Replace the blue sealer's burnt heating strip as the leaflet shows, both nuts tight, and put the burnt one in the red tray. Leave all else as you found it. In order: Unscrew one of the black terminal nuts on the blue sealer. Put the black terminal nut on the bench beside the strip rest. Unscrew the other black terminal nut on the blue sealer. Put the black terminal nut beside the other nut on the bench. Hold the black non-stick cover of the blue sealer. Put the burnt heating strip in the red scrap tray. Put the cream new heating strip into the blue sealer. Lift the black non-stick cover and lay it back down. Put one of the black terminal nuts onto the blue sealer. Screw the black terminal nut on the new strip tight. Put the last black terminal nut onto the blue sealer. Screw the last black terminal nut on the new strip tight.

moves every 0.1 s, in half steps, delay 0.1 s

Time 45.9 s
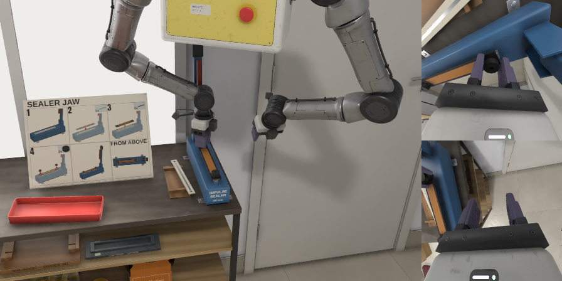C529 R554699628485581557597500525053e625632560 L502716639500600500537500593027e433627631

L502500501500488500500
L502500501500448500500
L502500501500406500500
L502500501500384500500
L500500500500380500500e499526448
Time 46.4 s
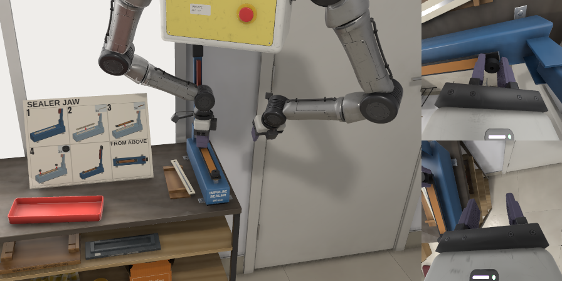C529 R554699628485581557597500525053e625632560 L502716639500600500503500600026e432630626

L500500500500380500500
L500500500500380500500
L501500498500380500500
L503500500500380500500
L503500500500380500500e521524440
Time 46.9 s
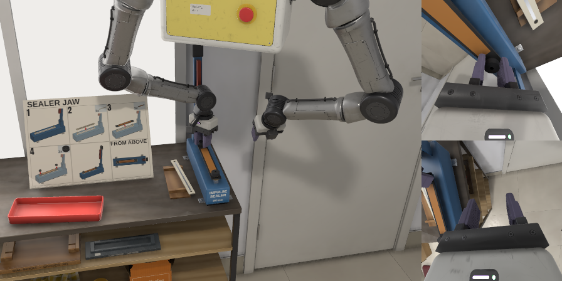C529 R554699628485581557597500525053e625632560 L502716640500600500413500550026e433637611

L503500500500380500500
L503500500500382500500
L504500498500380500500
L504500498498380499500e543516434
L506500499498380499500
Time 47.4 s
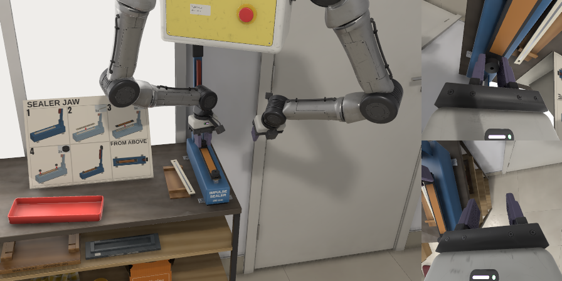C529 R554699628485581557597500525053e625632560 L502716640500600500415500447026e440643594

L506500499500382500500
L506500499500380500500
L506500502501380498500e568506442
L506500502501380498500
L506500502501382498500e577498452
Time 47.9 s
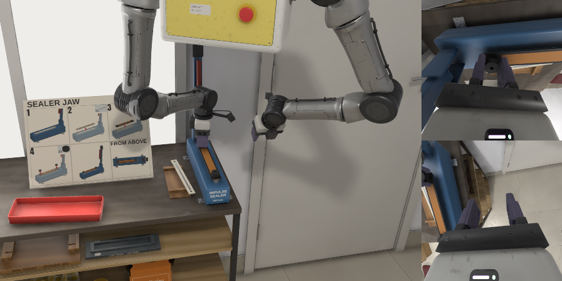C529 R554699628485581557597500525053e625632560 L502716639500600500507500400026e455645577

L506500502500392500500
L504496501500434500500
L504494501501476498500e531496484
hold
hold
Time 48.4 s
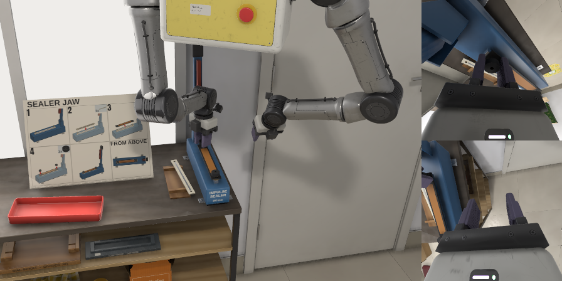C529 R554699628485581557597500525053e625632560 L502715639500600499571500430026e470644569

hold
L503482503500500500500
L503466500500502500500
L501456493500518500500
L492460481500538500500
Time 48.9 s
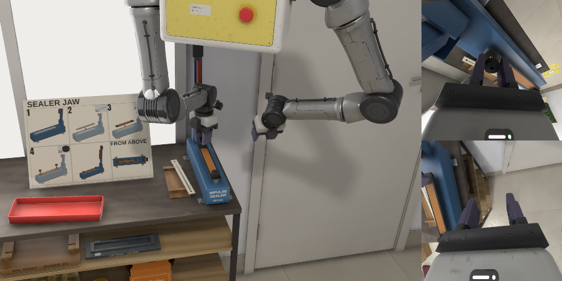C529 R554699628485581557597500525053e625632560 L502711639500600500571500430027e471644567

L482476468500562500500e432500489
L479494460500582500500e410498497
L477508453500592500500e404496504
L479514452500592500500e407492510
L478516451500592500500
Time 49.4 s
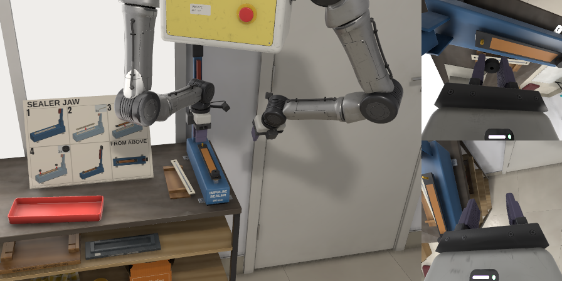C529 R554699628485581557597500525053e625632560 L499706631500600500521500402026e454643565

L478516454498592499500
L478516454498592499500
L478516454500592500500e424482534
L478516454500594500500e427480539
L477516453500592500500e434480540
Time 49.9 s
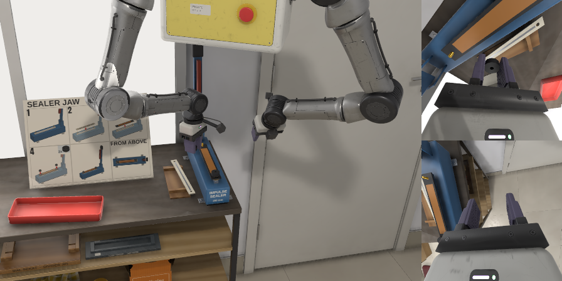C529 R554699628485581557597500525053e625632560 L493711619500600500441500419026e433640570

L478514454498592499500
L479514452499592502500
L480514455500592500500
L481516454500592500500
L478516454500592500500
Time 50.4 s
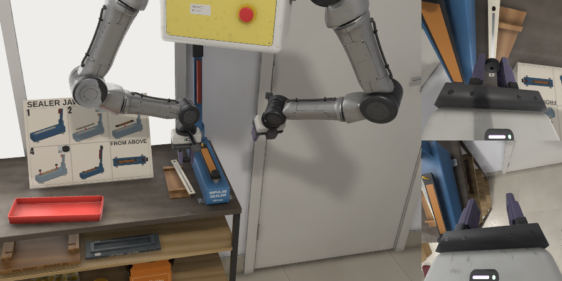C529 R554699628485581557597500525053e625632560 L488715607500600500401500490026e418635580

L478514454500592500500e473484543
L478514454497592500500e478486544
L478516454499592502500e484488539
L479516452500592500500e491490534
L479516452500592500500e492492532
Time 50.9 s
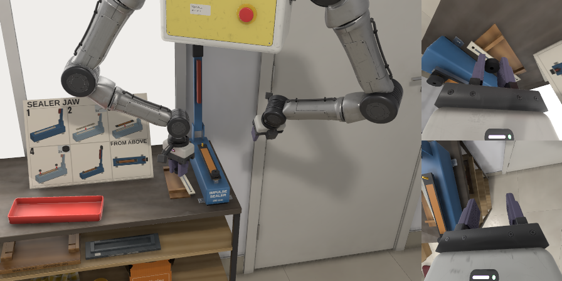C529 R554699628485581557597500525053e625632560 L482719594500600500426500567026e412631589

L478514454500592500500
L478516454500592500500
L479522452499592502500
L480530455499588502500
L483542461498578499500
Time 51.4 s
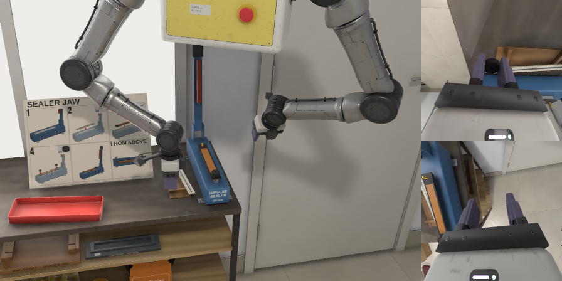C529 R554699628485581557597500525053e625632560 L477723582500600500500500600026e412630597

L485552467498564499500
L492552481500540500500e534518509
L496546492500518500500
L500534500
L500524500
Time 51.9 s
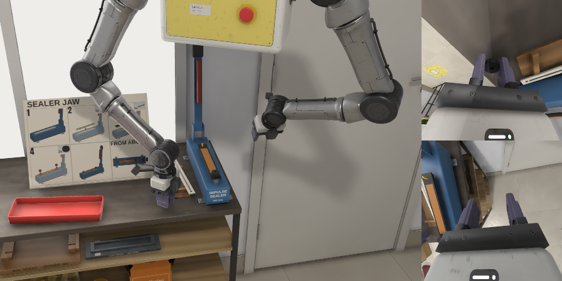C529 R554699628486581557597500525053e625632560 L474735575500600500546500589026e419634599

L500512500
L500504500
hold
hold
L500502500500500500518
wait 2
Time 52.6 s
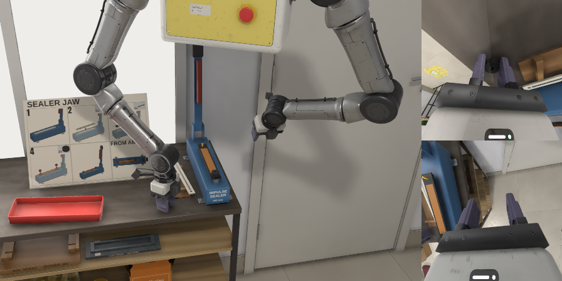C529 R554699628485581557597500525053e625632560 L474738575500600500547500589026e421635598

hold
hold
hold
L500490500
L500476500
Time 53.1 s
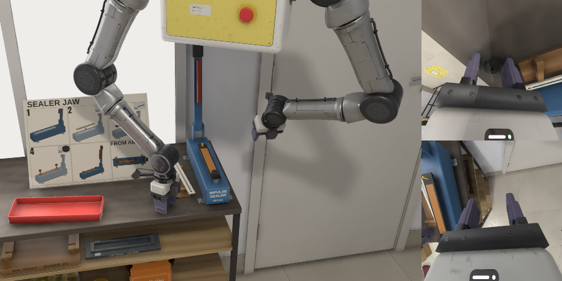C529 R554699628485581557597500525053e625632560 L474739575500600500547500589044e421635598

L502458501500502500500
L506438502500506500500
L518426507500520500500
L534420515500540500500
L552428522500556500500
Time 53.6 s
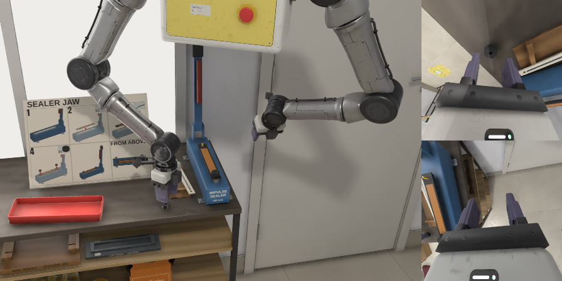C529 R554699628485581557597500525053e625632560 L475726576500600500552500585044e415631602

L562444525502568501500e545504565
L568462524502574501500
L571472527500578500500
L568476527499578502500
L568478527500578500500
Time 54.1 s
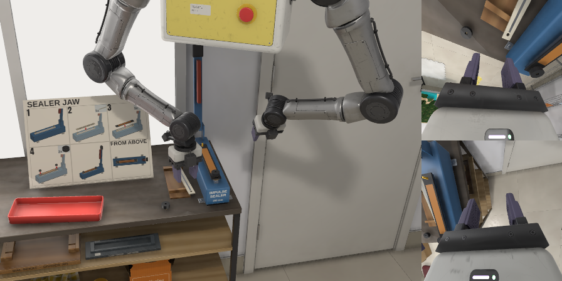C529 R554699628486581557597500525053e625632560 L491713582500600500591500541044e426632617

L571478527500578500500
L569480525500578500500
L564488526500572500500
L555500524500562500500
L540516517499546502500
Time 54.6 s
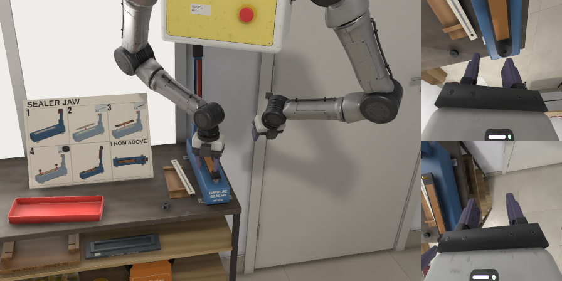C529 R554699628486581557597500525053e625632560 L509708589500600500596500473044e447630633

L522534508499524502500
L507540501500508500500
L500536497
L500522500
L500510503500500500500
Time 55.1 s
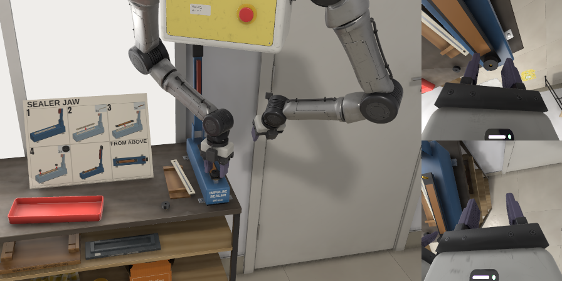C529 R554699628485581557597500525053e625632560 L514715591500600500588500453044e457631634

L500502500
hold
hold
L500500500500500500472
hold
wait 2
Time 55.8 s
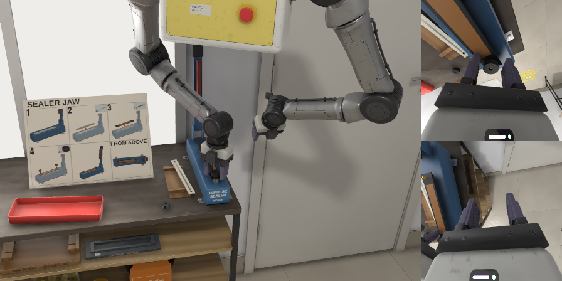C529 R554699628485581557597500525053e625632560 L514716591500600500588500453043e457631634

hold
hold
hold
hold
L503500500500474500500
L502500501498428499500e466516469
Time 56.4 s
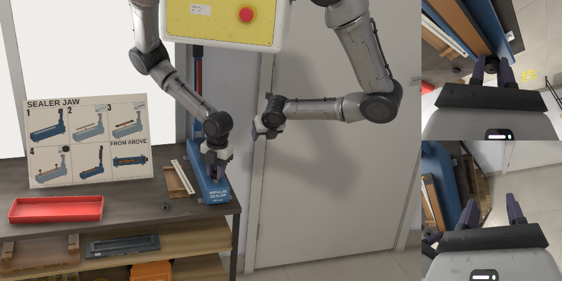C529 R554699628485581557597500525053e625632560 L514716591500600500588500453026e457631634

L502500501498392499500
L502500501500380500500
L503500500500380500500
L503500500500380500500
L503500500500380500500
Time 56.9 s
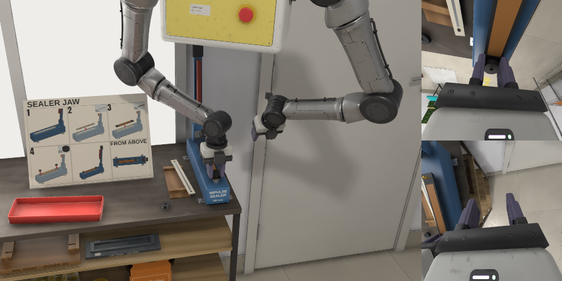C529 R554699628485581557597500525053e625632560 L513716591500600500593500536026e445636621

L503500500500380500500e471516428
L504500498500380500500
L506500499500380500500
L506500499500380500500
L506500499500380500500
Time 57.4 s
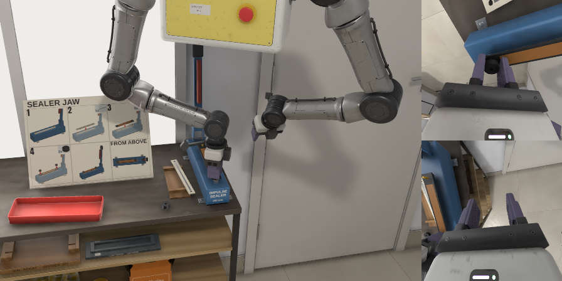C529 R554699628485581557597500525053e625632560 L513716591500600500513500599026e438641601

L506500499500380500500e500508418
L507500501501380498500
L507500501501380498500
L507500501500378500500
L509500502500380500500e527496413
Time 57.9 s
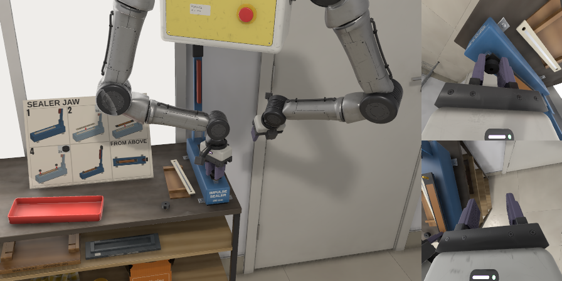C529 R554699628485581557597500525053e625632560 L513716590500600500419500558026e438642579

L507500503500380500500e532494416
L507500503500380500500e541490415
L507500503500380500500e551486412
L505500504500406500500e544486433
L505500504500450500500
